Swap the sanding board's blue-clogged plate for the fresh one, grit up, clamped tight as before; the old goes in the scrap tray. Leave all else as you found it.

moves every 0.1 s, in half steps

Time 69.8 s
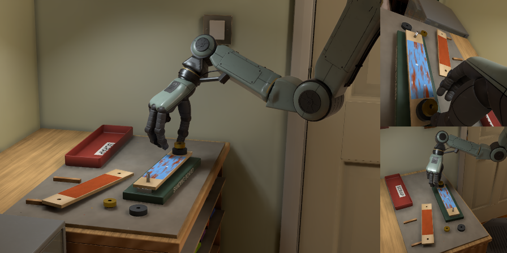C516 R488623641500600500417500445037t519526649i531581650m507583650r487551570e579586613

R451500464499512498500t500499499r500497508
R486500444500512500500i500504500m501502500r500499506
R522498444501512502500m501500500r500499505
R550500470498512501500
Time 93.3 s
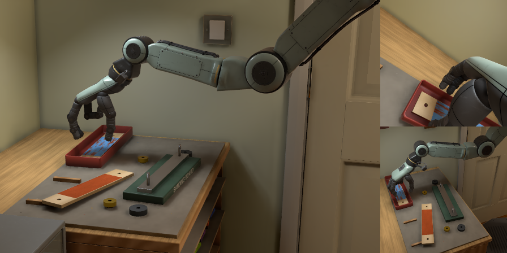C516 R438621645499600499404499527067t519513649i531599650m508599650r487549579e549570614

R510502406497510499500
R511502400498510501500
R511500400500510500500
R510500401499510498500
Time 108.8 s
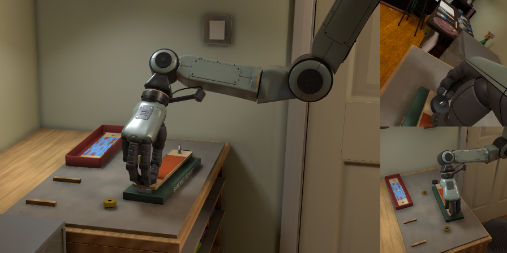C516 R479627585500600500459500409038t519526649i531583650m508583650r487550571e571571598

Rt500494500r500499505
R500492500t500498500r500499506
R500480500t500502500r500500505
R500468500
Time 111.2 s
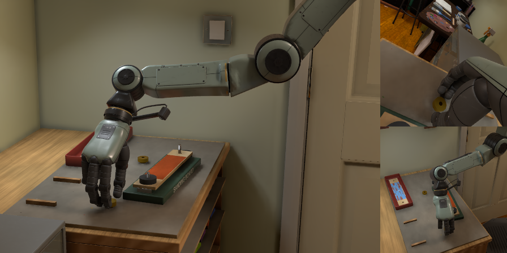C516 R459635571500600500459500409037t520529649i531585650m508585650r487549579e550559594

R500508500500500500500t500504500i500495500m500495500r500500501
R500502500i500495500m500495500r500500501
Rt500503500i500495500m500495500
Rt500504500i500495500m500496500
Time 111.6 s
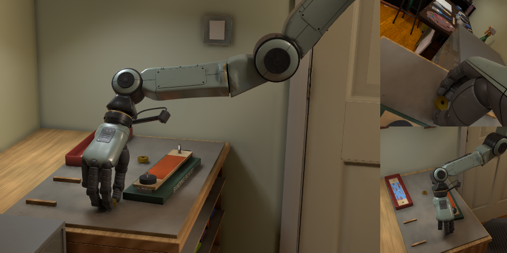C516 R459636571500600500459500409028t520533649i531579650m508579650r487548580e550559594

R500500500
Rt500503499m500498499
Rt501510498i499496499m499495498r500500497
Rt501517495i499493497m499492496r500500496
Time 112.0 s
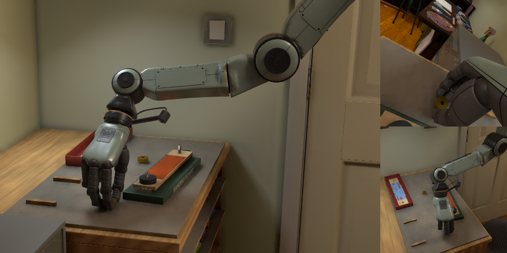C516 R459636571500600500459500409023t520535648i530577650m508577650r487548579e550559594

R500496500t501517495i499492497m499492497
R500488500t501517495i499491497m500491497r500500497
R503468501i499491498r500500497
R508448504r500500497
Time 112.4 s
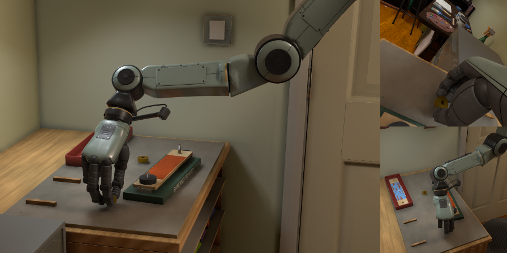C516 R459634571500600500459500409021t520536648i531576649m508576649r487548575e551560594

R519434514r500501497
R533430526r500501497
R549442539
R561456546t501515496i499492498r500501497
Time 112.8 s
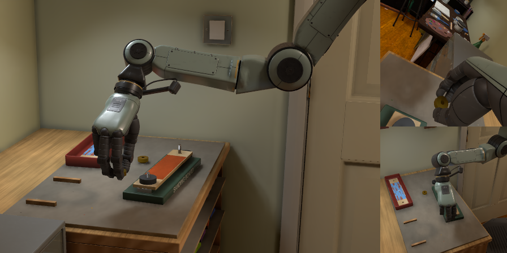C516 R466618576499600500459500409021t520536648i531576650m508576650r487549571e559565596

R559474544t501514496i499493498m500492497
R552488537r500501498
R540498531t501513497m500493498r500502498
R527500522t500512497i499494498
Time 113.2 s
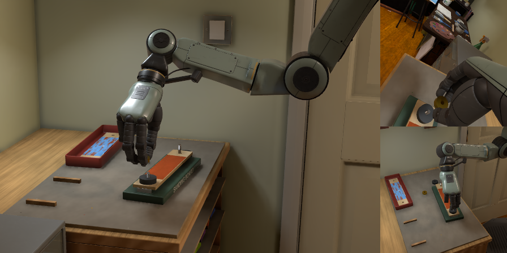C516 R477615584499600500459500409021t520536648i531576650m509576650r486551568e569570598

R514502510
Rt501511497i499495499m499494498
R500500500
Rt501510498
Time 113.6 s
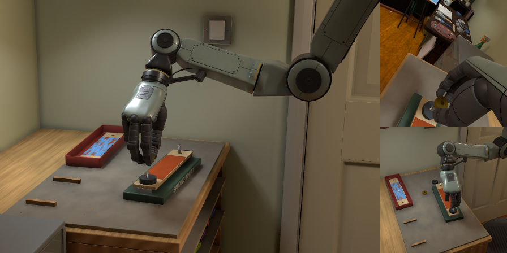C516 R479615586500600500459500409022t520536648i531576650m508576650r486552567e570570598

R500502500t500509498i499495499m500495498
R500514500i499496499
R500526500t500508498m500496498
R500528500t500507498i500497499
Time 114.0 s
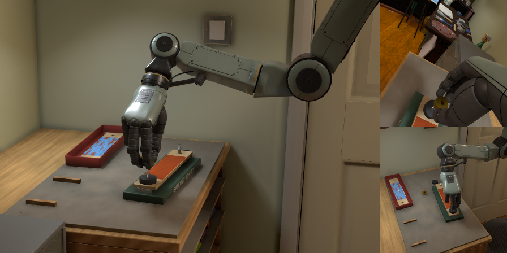C516 R479617586500600500459500409022t519535649i530576650m508576650r486552567e570570598

R500522500m500496499
R500516500
R500512500500506500500t501510498i499496499
R500506500500536500500m500494498
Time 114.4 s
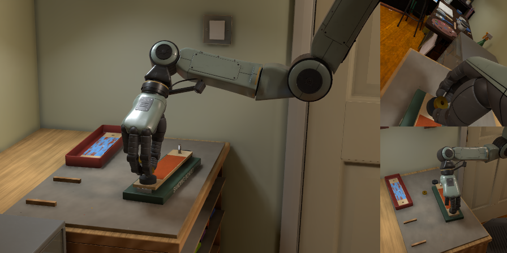C516 R479622586500600500457500410022t519535648i531576650m508576650r486552567e571571598

R503502501500566500500t501511498i499495499
R502500499501574502500
R502500499501572502500t500508498m500495498
R500500500501550502500t500507499i500497499m500496499
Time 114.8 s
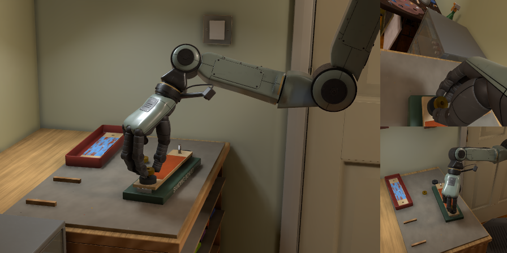C516 R479622586500600500418500443022t519535649i531576650m508576650r486552567e585576594

R500500500501520502500t500505499m500497499r500499501
Rt501504499i500498499r500499503
Rt501503499i499499500r500498504
R500500500500500500500m500498499r500499504
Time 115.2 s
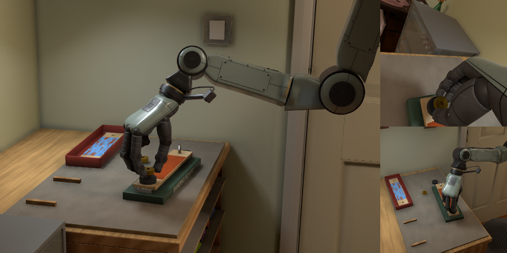C516 R479622585500600501413500450023t520534649i531576650m509576650r487551570e587576593

Rt500501500i500499500m500499500r500499500
Rt499500500i501500500m500501500r500501497
R500498500
R497498499t500499500i500501500m500501500
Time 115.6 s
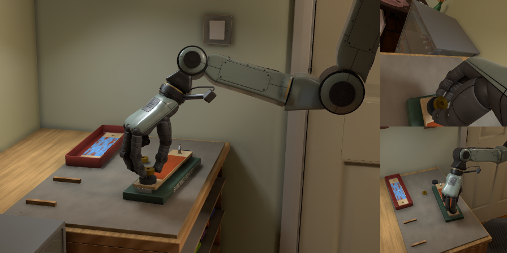C516 R479622585500600500413500450025t519533649i531577650m509577650r487551568e587576593

R493500497i500501500m500501500
R490502492t500498500i500503500m500502500
R492502474500494500500t500496500i500506500m500506500r500499502
R495502450500486500500t500494499i500508500m500509500r500498506
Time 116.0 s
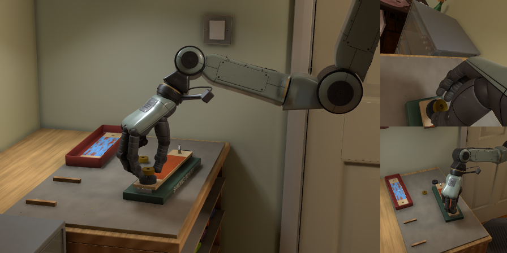C516 R478622584500600501413500450032t519528650i531579650m509579650r487551568e585576593

R480502446500482500500t501497499i499507500r500499506
R457502459500482500500t501500499r500499507
R447500493498482501500r500499506
R452500528497482499500t498504499
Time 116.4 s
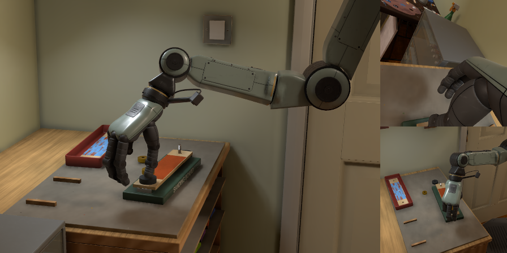C516 R470623575500600501422501438044t523524649i530587650m509587650r487549577e576573592

R480500552498482501500
R516502559498480501500t496499500r500500501
R548502538500480500500t497497500
R562500506500482500500t499496501
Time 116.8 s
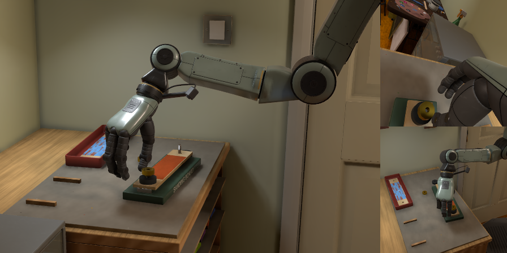C516 R470623585500600500430500428041t519527648i530587650m509587650r487548579e573572596

R552500474500482500500
R535502452502482499500
R503502444501482497500t503501500
R472500449499482498500t502502500
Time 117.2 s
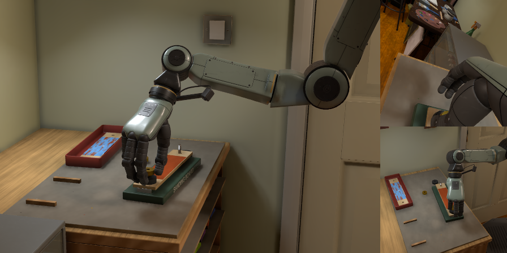C516 R480623578500600501441500419046t518522649i530587650m509587650r487548580e577574594

R451500475500482500500t501503500
R445500511500482500500
R463500542498482501500t496501500
R495500559498482501500
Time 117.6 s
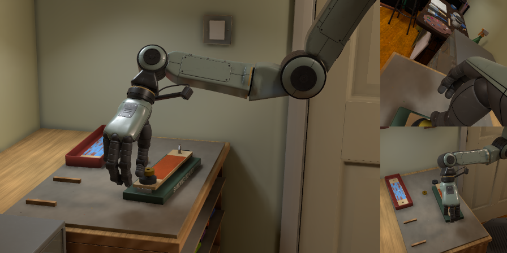C516 R470623576500600500454500411039t521529648i530587650m509587650r487548580e564568595

R529500553500482500500t498496500
R554500529500482500500
R559500494500482500500t501496501
R552502467500482500500t502498501
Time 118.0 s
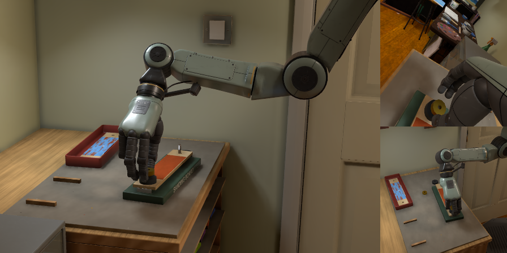C516 R479623583499600500467500406045t517524649i530587650m509587650r487548580e568570597

R523502448501482497500
R492502442501482497500t502502500
R462500463500482500500t501502500
R444500492500482500500t500503499
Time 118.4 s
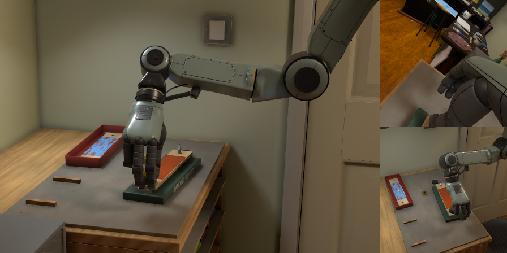C516 R479623572500600500481500402044t523525649i530587650m509587650r487548580e565568594

R450498527500480500500t496501499
R474500554498480501500
R509500559498482501500t497496500
R543500545500482500500t499496501
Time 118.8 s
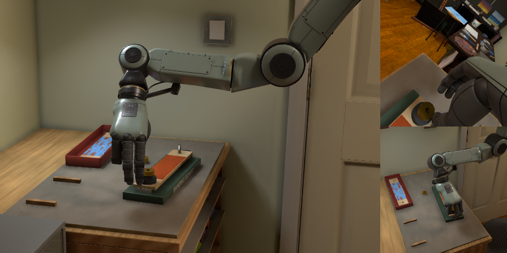C516 R473623580500600500496500400041t518528648i530587650m509587650r487548580e555562598

R559500515500482500500t501496501
R560500485502482499500
R539500458502482499500t503500500
R511502442499482498500t503502500
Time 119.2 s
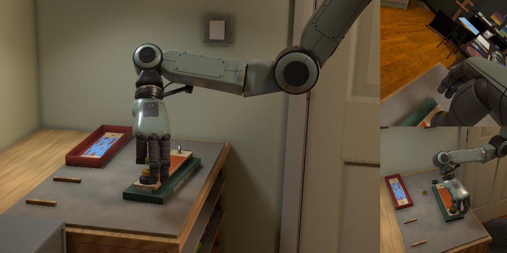C516 R484623580500600500508500400046t518522649i530587650m509587650r487548580e562567597

R477502453499482498500t501503500
R450500474500482500500
R445498509500482500500t497501500
R458500541500482500500t496498500
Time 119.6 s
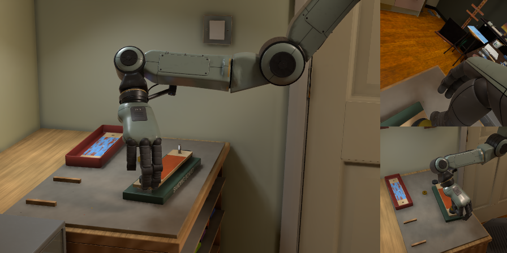C516 R478623573500600500524500403039t521529649i530587650m509587650r487548580e551560594

R489500558500482500500
R522500557500482500500t499495500
R529498538500488500500
Rt503498500
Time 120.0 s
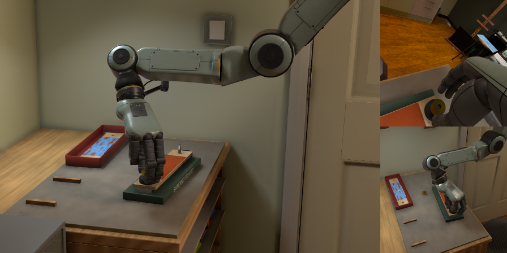C516 R479623583500600500535500406044t517524649i530587650m509587650r487548580e548557598

hold
Rt501501500
hold
Rt500502500
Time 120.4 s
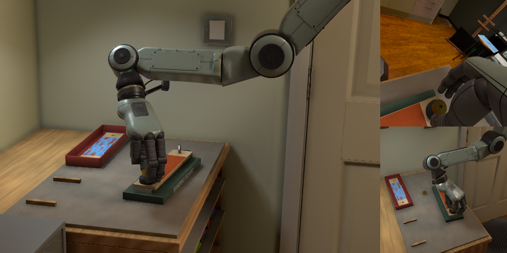C516 R479623583500600500535500406044t519524649i530587650m509587650r487548580e548557598

R510500500
R532500497
R547502487500498500500
R539502466t501503500
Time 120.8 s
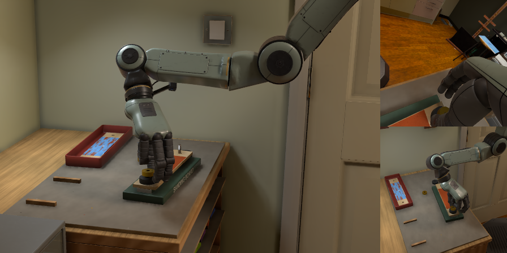C516 R485624583500600500536500407044t519524649i530587650m509587650r487548580e554562597

R515500448500498500500
R481500448
R456502465
R443500498499498498500t498499500
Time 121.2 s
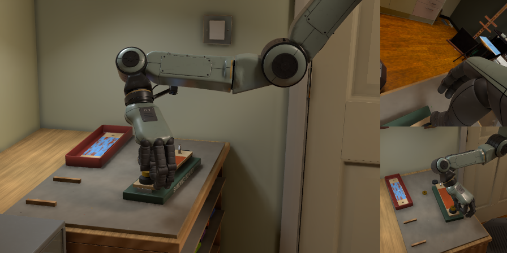C516 R483624572500600501537501407040t522529649i530587650m509587650r487548580e552561593

R450500530t497497500
R475500551498498501500
R502500559t500500501i500496499m500496499
R515500553t501504501i500493500m500493500
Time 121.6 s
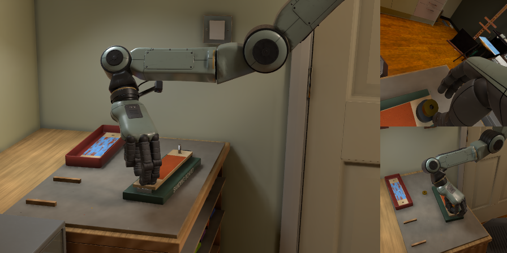C516 R477624581500600500538500408039t517528648i530586650m509586650r487548580e544554598

R516500538t502499500i500490500m500490500
R507500517t502498500i500490500
Rt501509498i500497499m499497498r500500499
Rt502525494i499494497m499492496r500500497
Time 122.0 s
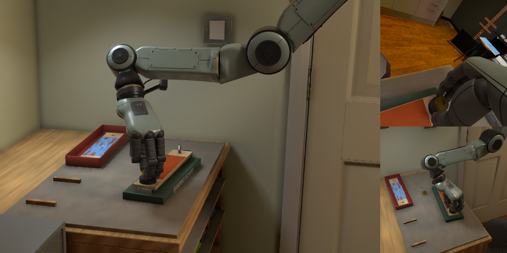C516 R479624586500600500538500408029t519530649i531576650m508579650r487548579e546556600

R500500500500510500500t504537488i498488495m499486493r500500496
R501498502500544500500t504536485i498484494m499483492
R502498499500574500500r500500497
R502498499501586502500t504534485i497482493m499482492r500500497
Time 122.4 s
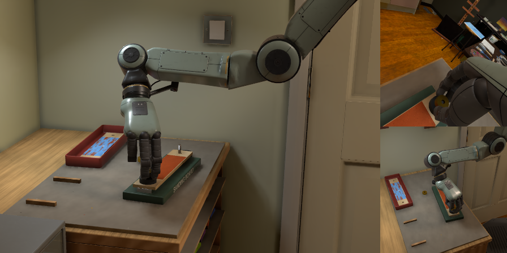C516 R479624586501600500516500401018t520540647i531576649m507577649r487548576e555562600

R502498499501586502500i497482494r500500497
R502498499500584500500r500501497
R500498500500582500500r500501497
R499498498501580502500
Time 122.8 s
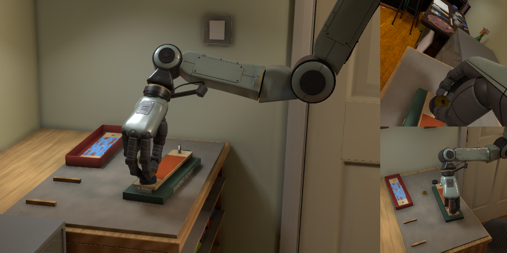C516 R479624586501600500446501416018t520540647i531576649m507577648r487549571e574572597

R499498498499574503500t503534485m500483493r500501497
R500498500499568503500
R498498501501566502500t502533486i497483494m501484493r500501498
R497498499500562500500
